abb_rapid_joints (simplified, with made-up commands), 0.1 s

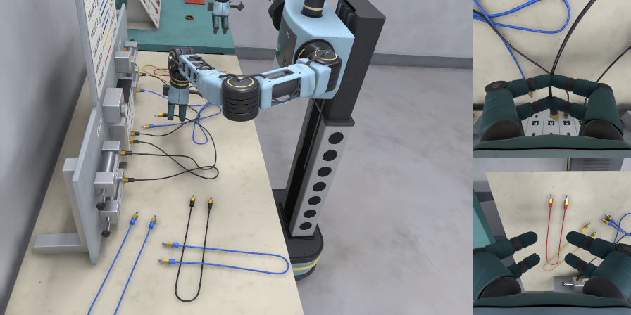R joints 115 107 -99 138 97 -105 -57, 288 -375 190, 0 0 -100, 1 100 0, 35, tips 19 -26 110, 19 26 110, -19 26 110, -19 -26 110. L joints 88 33 -96 102 81 -82 -20, 472 91 84, 11 1 -99, 0 100 1, 0, tips 19 4 109, 19 -7 109, -19 -5 108, -19 4 108. Torso joints 686. Base. Camera 483 1154 842, -17 -74 -65, -99 13 11
T_ROB_R: MoveAbsJ [115.4,106.8,-99.2,137.8,96.6,-105.4,-57.1], v10, fine, tool0;
T_ROB_R: g_MoveTo 35.2;
T_ROB_R: Set_thumb [18.6,-25.8,110.1];
T_ROB_R: Set_index [18.6,25.6,109.9];
T_ROB_R: Set_middle [-18.6,26.0,110.3];
T_ROB_R: Set_ring [-18.6,-25.8,110.1];
T_ROB_L: MoveAbsJ [87.9,33.2,-96.4,102.4,80.6,-81.6,-19.6], v10, fine, tool0;
T_ROB_L: g_MoveTo 0.0;
T_ROB_L: Set_thumb [18.6,3.6,108.9];
T_ROB_L: Set_index [18.6,-7.2,108.8];
T_ROB_L: Set_middle [-18.6,-5.5,108.4];
T_ROB_L: Set_ring [-18.6,4.0,108.3];
Set_torso [685.8];
Set_base [0.0,0.0,0.0];

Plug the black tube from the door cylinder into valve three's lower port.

T_ROB_R: MoveAbsJ [114.9,107.0,-98.8,137.9,96.7,-105.2,-57.3], v20, fine, tool0;
T_ROB_R: g_MoveTo 35.5;
T_ROB_R: Set_thumb [18.6,-26.2,110.3];
T_ROB_R: Set_index [18.6,26.7,110.1];
T_ROB_R: Set_middle [-18.6,26.3,110.4];
T_ROB_R: Set_ring [-18.6,-26.5,110.3];
T_ROB_L: MoveAbsJ [84.0,28.0,-97.5,89.4,78.2,-76.9,-27.1], v600, fine, tool0;
T_ROB_L: Set_thumb [18.6,-11.2,94.5];
T_ROB_L: Set_index [18.6,14.1,86.5];
T_ROB_L: Set_middle [-18.6,14.4,87.0];
T_ROB_L: Set_ring [-18.6,-15.8,87.4];
Set_base [-0.2,0.0,0.0];
